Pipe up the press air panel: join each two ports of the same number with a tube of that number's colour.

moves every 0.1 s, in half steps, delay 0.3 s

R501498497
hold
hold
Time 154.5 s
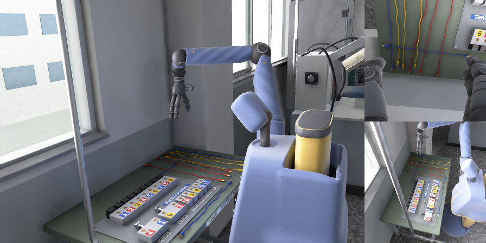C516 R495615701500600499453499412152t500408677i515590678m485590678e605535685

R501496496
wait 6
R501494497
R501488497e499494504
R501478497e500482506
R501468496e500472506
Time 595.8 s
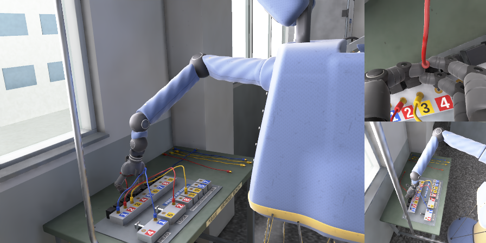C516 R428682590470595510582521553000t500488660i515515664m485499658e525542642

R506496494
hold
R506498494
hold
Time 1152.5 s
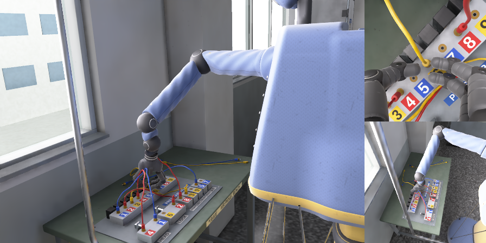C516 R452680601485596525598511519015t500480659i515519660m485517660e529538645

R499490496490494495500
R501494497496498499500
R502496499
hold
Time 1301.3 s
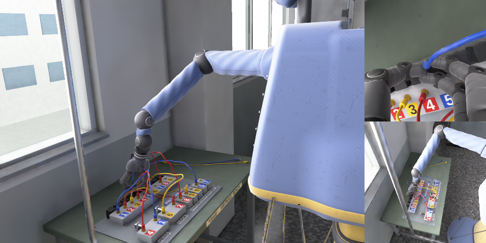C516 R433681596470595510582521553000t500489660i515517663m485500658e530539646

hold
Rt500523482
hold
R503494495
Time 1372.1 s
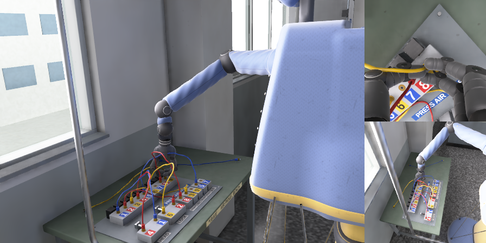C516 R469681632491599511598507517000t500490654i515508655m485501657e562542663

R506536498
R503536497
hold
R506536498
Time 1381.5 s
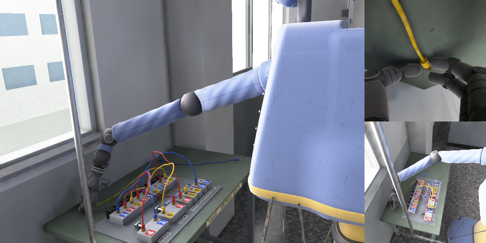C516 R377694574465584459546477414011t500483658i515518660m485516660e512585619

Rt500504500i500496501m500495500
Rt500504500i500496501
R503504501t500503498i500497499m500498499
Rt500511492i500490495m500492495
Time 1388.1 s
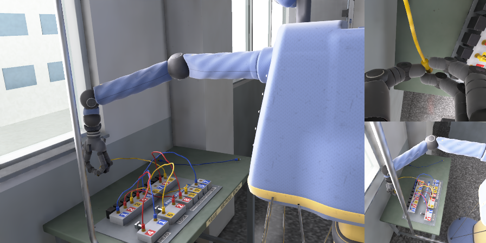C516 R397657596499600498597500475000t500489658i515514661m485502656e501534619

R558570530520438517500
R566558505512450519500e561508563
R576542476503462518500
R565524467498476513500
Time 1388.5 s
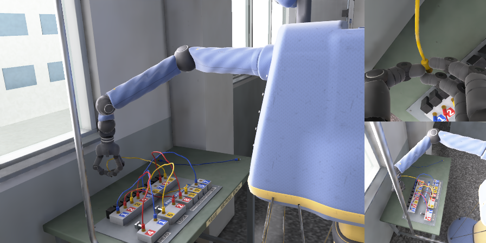C516 R408668606487598514596509527000t500489658i515514661m485502656e512532631

R548514473497486509500
R526506482497492505500t500507496
Rt500504498i500490495m500502501
Rt500503498i500491495m500503501
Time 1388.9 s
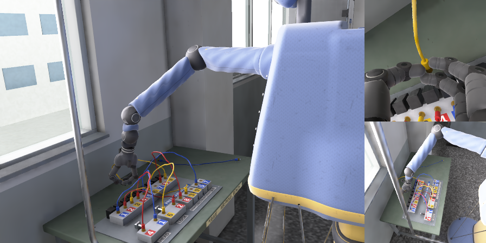C516 R422677603472595512584519551000t500489658i515514661m485502656e524533642

Rt500502499m500503502
Rt500503498m500502501
Rt500505497i500490494m500500501
hold
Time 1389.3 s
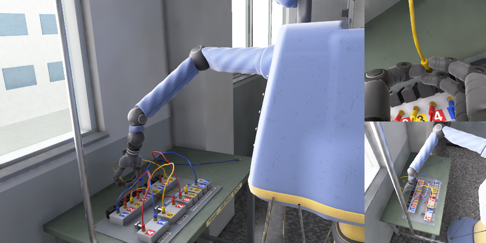C516 R423678601470595510582520553000t500488659i515514661m485503657e525534643

hold
R501498497
R505502496
R519516492
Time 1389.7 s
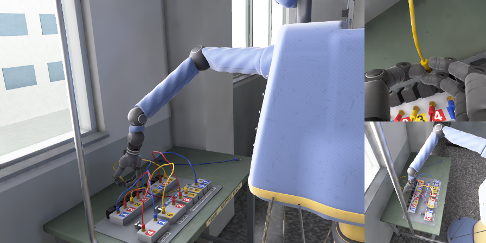C516 R424678601470595510583520553000t500488659i515514660m485503657e525534643

R527526487
R522520489
R512506492t500508495i500491496
R506500494
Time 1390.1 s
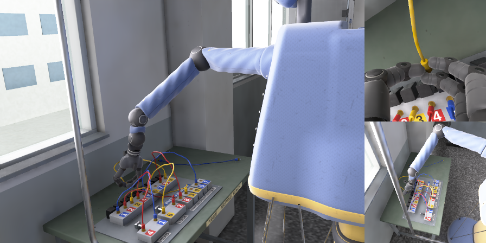C516 R426681601470595510583520553000t500488659i515514660m485503657e526536643

R506498494
R508498493i500490496m500499500
R508496493t500508495
R510496493
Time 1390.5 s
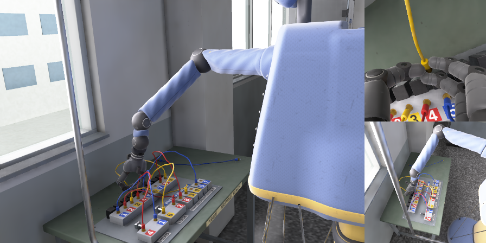C516 R429683599470595510582520553000t500489659i515514661m485503657e527537644

R512494492t500510494i500488495m500498499
R512492492t500511493i500487494m500497499
R510490493m500497498
R512492490t500512492i500486493
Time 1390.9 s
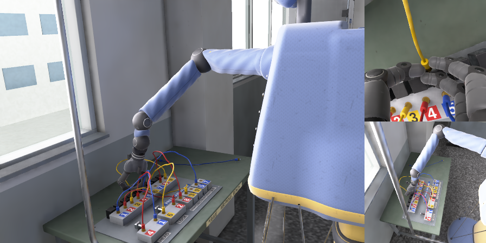C516 R430683599470595510582520553000t500488659i515515662m485502657e527536644

R512494490m500497498
hold
R506498494
hold
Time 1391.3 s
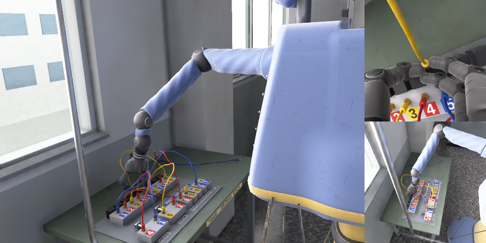C516 R431681598470595510582520553000t500488660i515515662m485501657e528536645

hold
hold
hold
R505498496
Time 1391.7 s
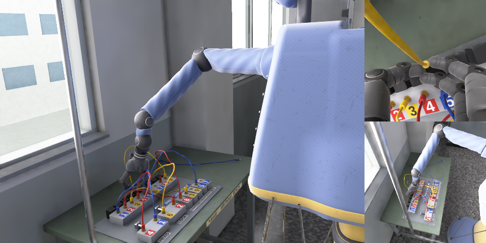C516 R432681597470595510582520553000t500488660i515515662m485501657e528536645

hold
R507498496
hold
hold
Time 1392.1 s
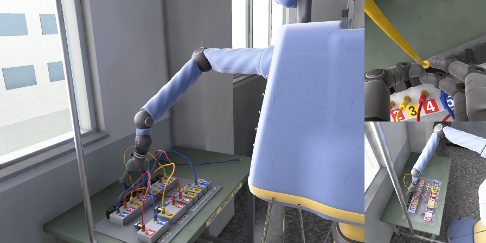C516 R432681597470595510582520553000t500488660i515515663m485501657e528535645

hold
hold
hold
hold
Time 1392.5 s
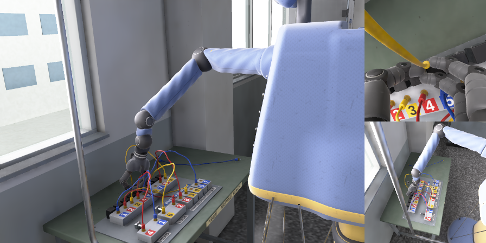C516 R432681597470595510582520553000t500488660i515515663m485501657e528535645

hold
hold
hold
R505498496
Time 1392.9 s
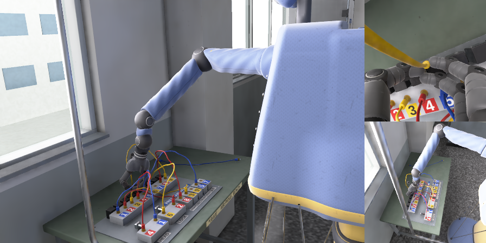C516 R432681597470595510582520553000t500488660i515515663m485501657e528535645

hold
hold
hold
hold
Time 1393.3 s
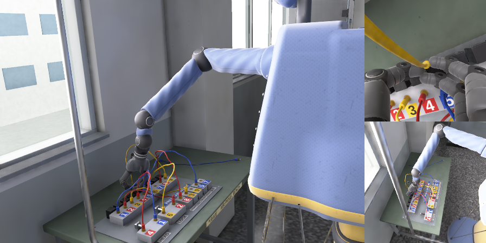C516 R433681597470595510582520553000t500488660i515515663m485501657e528535645

hold
hold
hold
Rt500515490i500483491m500496498
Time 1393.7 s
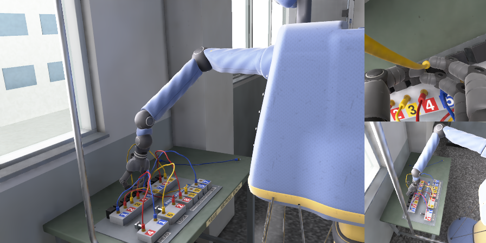C516 R433681597470595510582520553000t500488660i515515663m485501657e528535645

Rt500521485i500478487m500491494
Rt500523483i500476486m500489493
hold
R505498496i500475485
hold
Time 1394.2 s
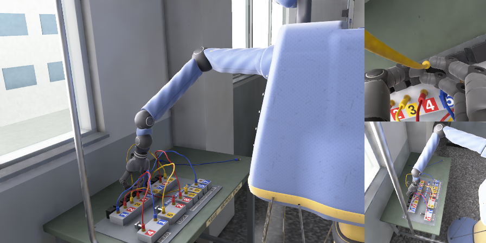C516 R433681597470595510582520553000t500488660i515516663m485500657e528535645

Re497502499
hold
hold
R503496497
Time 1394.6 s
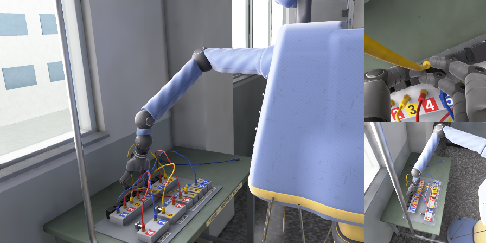C516 R433681597470595510582520553000t500488660i515516663m485499657e528535645

R503492497
R505486496
R503480497
R499472498501502496500
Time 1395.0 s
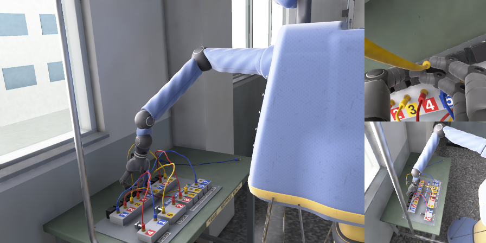C516 R433681597470595510582520553000t500488660i515516663m485499657e528535645

R494466500501500491500
R490468501503500491500t500519486i500477487m500491494
R492476502501500491500t500516489i500479489m500494496
R496486501t500513491i500482490m500496497
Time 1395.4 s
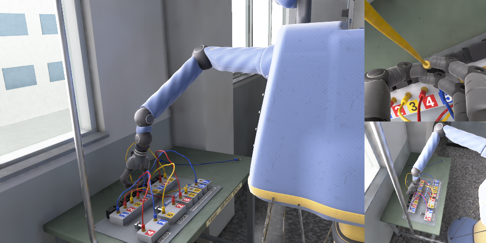C516 R433676597472595511583519552000t500491658i515515663m485499657e527531644

R500492500501500497500t500510494i500484492m500499499
hold
hold
hold
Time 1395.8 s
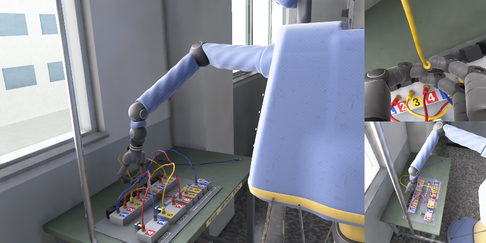C516 R431673598477597511584514553000t500490658i515516663m485499657e525529642

hold
hold
R499498496
hold
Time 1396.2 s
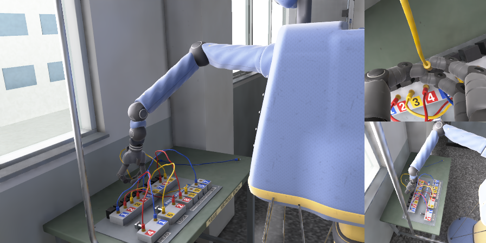C516 R431672598477597512584514553000t500490659i515516663m485500657e525528642

hold
R501498497
hold
hold
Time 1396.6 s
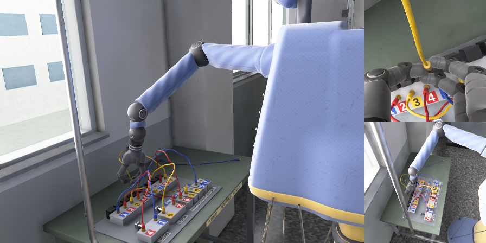C516 R431673598477597512584513553000t500490659i515516663m485500657e525529642

hold
hold
R494512502
R489526505499500498500
R487532506497500497500e492540496
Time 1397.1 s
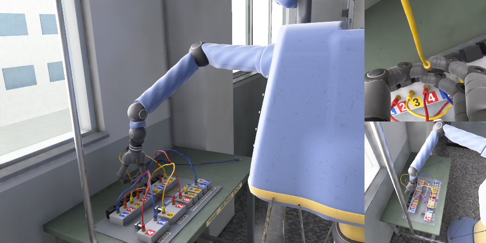C516 R431673598477597512584514553000t500490659i515516663m485500657e525529642

R489530504497500497500e501552502
R498518501e503540503
R505504496e503518503
R508496493e501508502
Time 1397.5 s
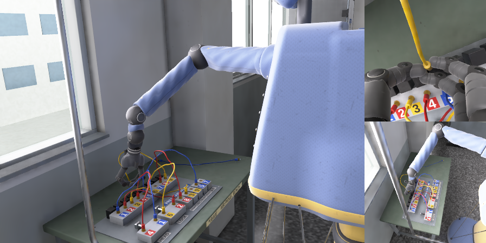C516 R429679599479597510584513553000t500490659i515516663m485500657e524536641

R508498493
R510500493
R510496493
R510496493
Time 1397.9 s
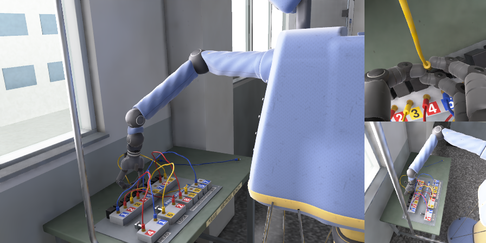C516 R429681599479597510584513553000t500490659i515516663m485500657e524538642

R512498492
R512498490t500513491i500482490m500496497
R510498491t500515490i500480489m500494496
R508498491t500517488i500479488m500492495
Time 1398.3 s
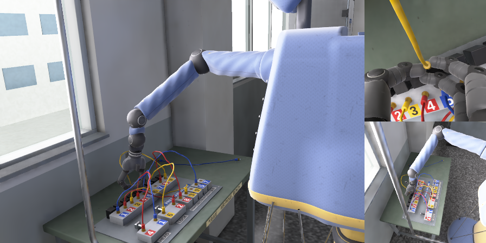C516 R431681598479597510584513553000t500490659i515516663m485500657e525538643

R508498493t500519486i500477486m500491494
Rt500521484i500475485m500490492
Rt500522483i500474484m500489492
hold
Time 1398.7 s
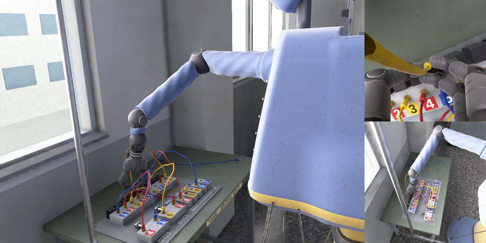C516 R432681597479597510584513553000t500490659i515516663m485500657e526538643

hold
hold
R505498494
R503498495
R501496497
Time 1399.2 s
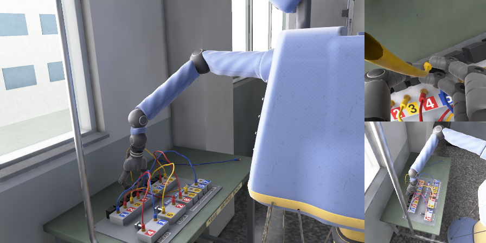C516 R432681597479597510584513553000t500490659i515516663m485499657e526538643

R499492498
R499484498
R499476498
R497464499501500497500
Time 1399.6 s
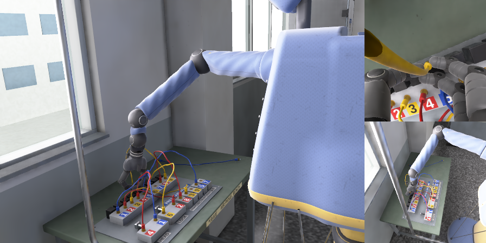C516 R432680598479597510584513553000t500490659i515516663m485499657e526538643

R494454500503500497500t500520485i500475485m500491493
R493468498t500517488i500478488m500493495
R497488497t500514491i500481490m500496497
Rt500510493i500483491m500498498
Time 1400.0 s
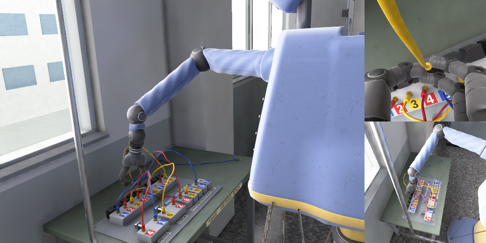C516 R431673598480597511584511553000t500491659i515516663m485499657e526533643

Ri500484492
hold
hold
hold
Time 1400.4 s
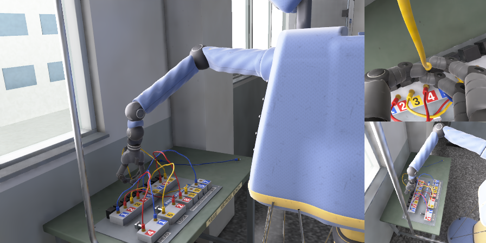C516 R431672598480597511584511553000t500490659i515516663m485500657e525533642

hold
R495476504499502496500
R491452511496506493500
R491426518495512491500t500513492i500482490m500496497
R496406526495516489500t500511493i500484491m500498498e506452498
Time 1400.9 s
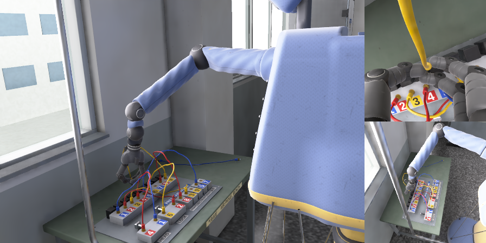C516 R431672598481598511584510553000t500490659i515516663m485500657e525532642

R511392534495520491500t500512493i500483491m500497498e524442509
R530388537496522495500t500514491i500481490m500495497e542442520
R547388538499524498500t500516489i500479488m500493495e557444528
R559394534502524499500t500518487i500477487m500492494e563448529
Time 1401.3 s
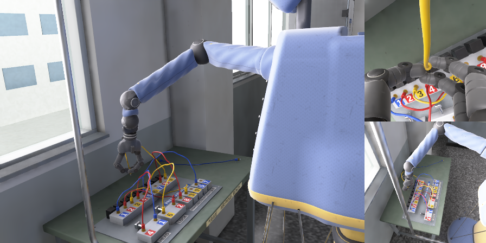C516 R429655604488599509590507544000t500490659i515516663m485500657e529521643

R575410521503524501500t500519486i500476486m500490493e570456531
R595428504503522501500t500521484i500474484m500489492e576464535
R610454485502516499500e573478532
R618476470504514499500e568488529
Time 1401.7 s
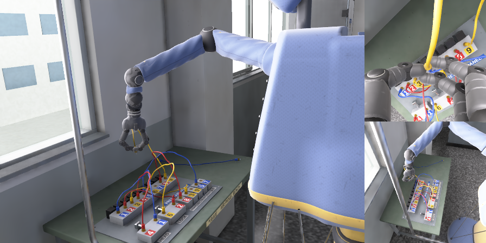C516 R441631612490599510596507527000t500491659i515516663m485500657e544508650

R620494461504510501500e561498527
R619498459504508501500e558500524
R619510457504508499500e548506521
R614520454504508499500e536504514
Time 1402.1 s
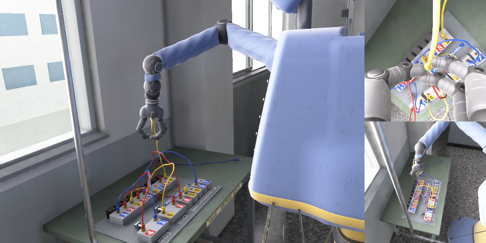C516 R465623609489598514598509515000t500491658i515516663m485499657e560504657

R600542457505508503500e511488501
R586568459507506502500e484506497
R560588465509504501500e457542497
R538604474509502503500t500519486i500475485m500490493e442568495
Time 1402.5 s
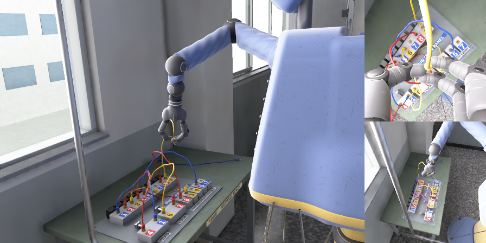C516 R490626601488598518599511509000t500491658i515516663m485499657e567502659

R521602479509500503500t500516489i500478488m500493495e436572490
R515596481511500503500t500518487i500476486m500492494e434574483
R508586485513500500500t500520485i500475485m500490493e430568476
R501574489512500498500t500521484i500474484m500489492e431558473
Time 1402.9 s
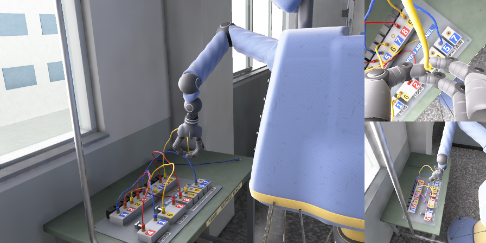C516 R502647595485596525599513508000t500491658i515516663m485499657e553514657

R496556493510500499500
R496544493508498498500t500521485
R499522496506498498500
Rt500519486i500475485m500491493
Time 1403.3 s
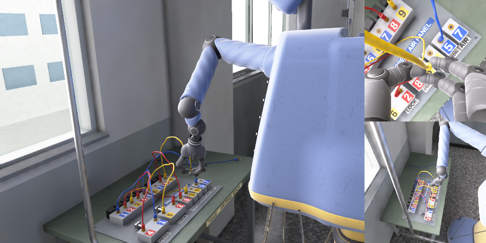C516 R502666593485593533599513509000t500491658i515516663m485499657e537527650

Rt500516489i500478488m500493495
Rt500513491i500480490m500496497
Rt500510494i500483492m500498499
hold
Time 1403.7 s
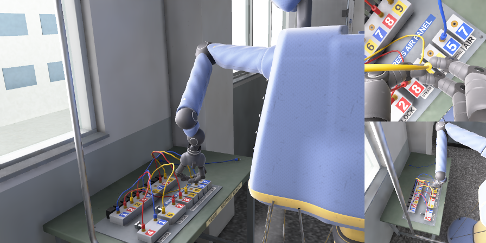C516 R502671592486592536599511510000t500491658i515516663m485499657e534529648

hold
hold
hold
hold
